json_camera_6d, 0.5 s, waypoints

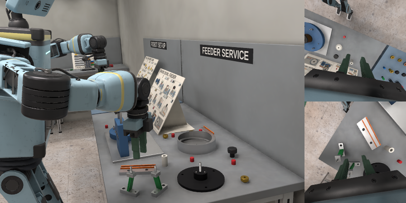R -39 162 916, 5 97 25, 40 -25 89, 39. L -272 -110 1551, 7 97 24, -40 -19 90, 31. Base. Camera 494, -6 -97 -24
{"right": {"position": [-0.039, 0.162, 0.916], "rotation": [-0.917, -0.052, 0.395, 0.396, -0.245, 0.885], "gripper": 0.039}, "left": {"position": [-0.272, -0.110, 1.551], "rotation": [-0.915, 0.157, -0.372, -0.398, -0.194, 0.897], "gripper": 0.031}, "base": [0.000, 0.000, 0.000]}

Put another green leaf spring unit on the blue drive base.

{"right": {"position": [0.009, 0.178, 0.856], "rotation": [-0.789, -0.106, 0.605, 0.612, -0.223, 0.759], "gripper": 0.039}, "left": {"position": [-0.272, -0.110, 1.551], "rotation": [-0.915, 0.157, -0.372, -0.398, -0.194, 0.897], "gripper": 0.031}, "base": [0.000, 0.000, 0.000]}
